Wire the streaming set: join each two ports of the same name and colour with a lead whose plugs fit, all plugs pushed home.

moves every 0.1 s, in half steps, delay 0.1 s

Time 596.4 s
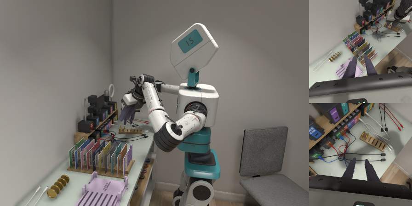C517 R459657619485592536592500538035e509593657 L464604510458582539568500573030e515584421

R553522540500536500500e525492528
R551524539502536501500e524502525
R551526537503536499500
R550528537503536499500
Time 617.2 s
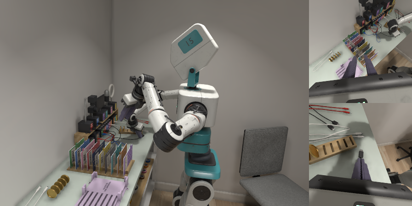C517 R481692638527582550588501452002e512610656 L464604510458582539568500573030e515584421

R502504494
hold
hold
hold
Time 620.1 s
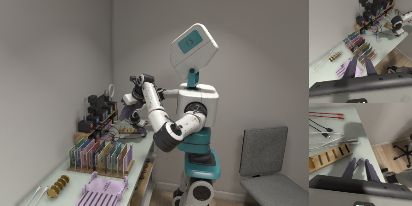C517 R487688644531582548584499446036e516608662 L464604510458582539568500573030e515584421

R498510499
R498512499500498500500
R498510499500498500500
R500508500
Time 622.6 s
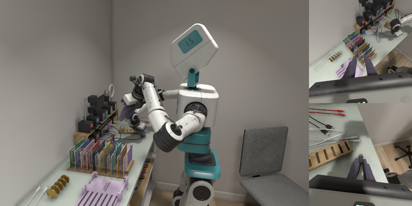C517 R486693644530582549585500447018e515610660 L464604510458582539568500573030e515584421

R500490500
R498478499500498500500
R494462498497492501500
R491446496495486502500
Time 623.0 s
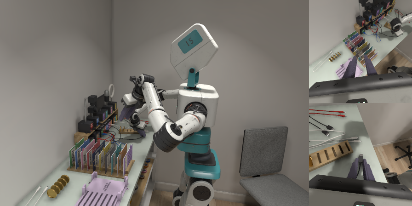C517 R486691643530582549585500448018e516609661 L464604510458582539568500573030e515584421

R487442494494480504500
R479446493492472503500
R472454490490466502500
R468460488490466502500
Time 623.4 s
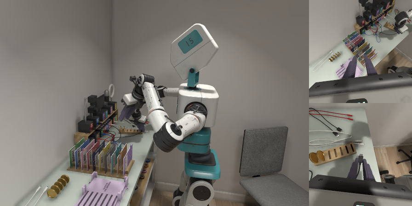C517 R483679642520585549592500462018e518603664 L464604510458582539568500573030e515584421

R462462488490466502500e503472508
R457466488490464502500e500472504
R453472488491464501500e499480502
R449478491491466501500e496482498
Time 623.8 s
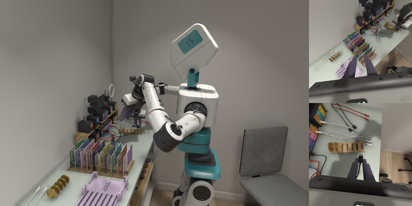C517 R474670639504589545600500492018e518596666 L464604510458582539568500573030e515584421

R445484492493466501500
R444488493494464499500
R441492494496462500500
R442496497496462500500
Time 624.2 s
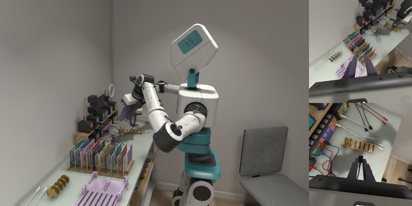C517 R461666638493592539598500518018e517594665 L464604510458582539568500573030e515585421

R441500501497464501500
R441502505499464502500
R442506508502462501500
R444510513504462502500e495496496
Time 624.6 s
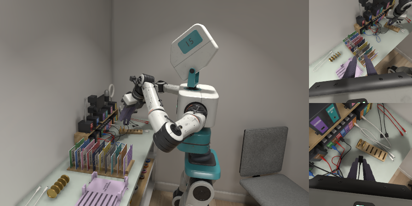C517 R448666638482592535589500545018e516594664 L464604510458582539568500573030e515585421

R445512516503464503500
R446512518504464506500
R451516523504464506500
R453518523506464507500
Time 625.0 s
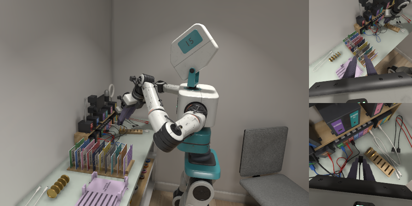C517 R438668641472591531576500566018e516594664 L464604510458582539568500573030e515584421

R456520527506464507500
R460522528506464507500
R464526528507466509500
R468528528506466511500
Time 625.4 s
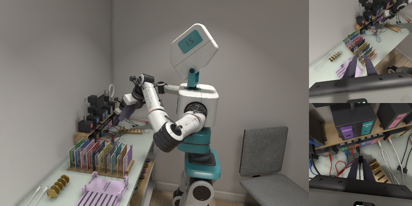C517 R428673647460588526555500584018e518597666 L464604510458582539568500573030e515584421

R472530529505466513500e526508520
R477534529503466512500
R481536529503468512500
R485538530502474510500
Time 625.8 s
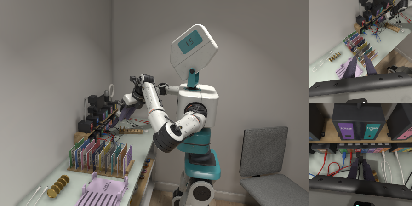C517 R421680653447583517531500595018e523600669 L464604510458582539568500573030e515585421

R489534526501482507500
R491526520500490504500
R497514512
hold
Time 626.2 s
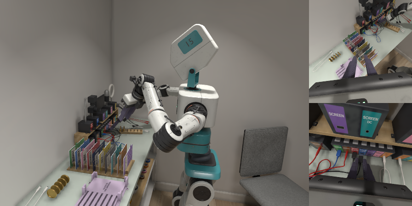C517 R419687659440580509516501599018e525603671 L464604510458582539568500573030e514585421

hold
hold
R493500501501500498500
R488500502500500496500
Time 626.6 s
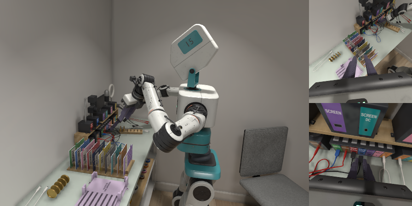C517 R419688659441580509516500599018e526604671 L464604510458582539568500573030e514585421

R487500501500500496500
R484500502
R480498502
R475496502500500504500
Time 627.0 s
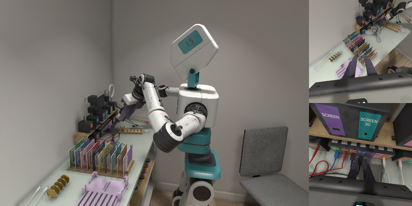C517 R416688660443582509516500599018e523604668 L464604510458582539568500573030e514585421

R471494503501500509500
R467492501
R467488501500498511500
R464488502
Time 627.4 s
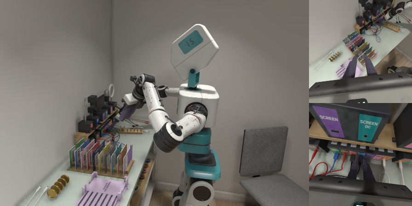C517 R415688660443581509516500599018e521604667 L464604510458582539568500573030e514585421

R473490502501500509500
R484494502500500504500
R496498500501500503500
R503500499500502500500
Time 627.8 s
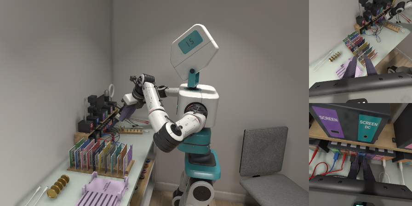C517 R415688660443582509516500599018e521604667 L464604510458582539568500573030e514585421

R503502499e498492499
R503502499501500498500e499492497
R503502499501500498500
hold
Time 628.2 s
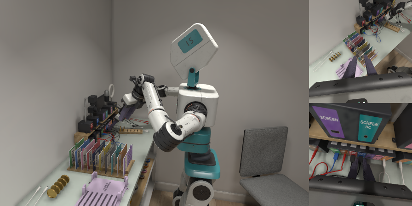C517 R415688660443582510517499599018e521603667 L463604510458582539568500573030e515584421

R503502499500500500510
R500500500500500500505
R500498500
R504490500
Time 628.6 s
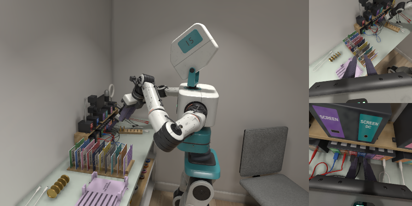C517 R415688660443582510517499599027e521603667 L464604510458582539568500573030e515584421

R512480497
R527462494
R537446490500498500500
R545432487498496499500
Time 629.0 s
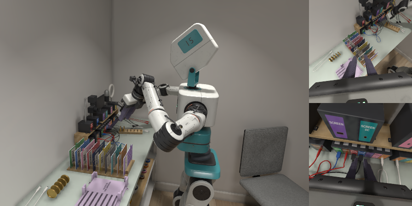C517 R419682659443581510517499599023e524601670 L463604510458582539568500573030e515584421

R552424481499496497503
R550418474499494497500
R546416468499494497507e536460522
R545414465500494496500
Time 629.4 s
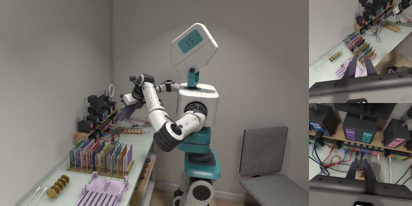C517 R430665654443582508513500599023e535594677 L464604510458582539568500573030e515584421

R543414462500494496500
R542414459500492496500
R540414458500492496500
R537414455499494497500
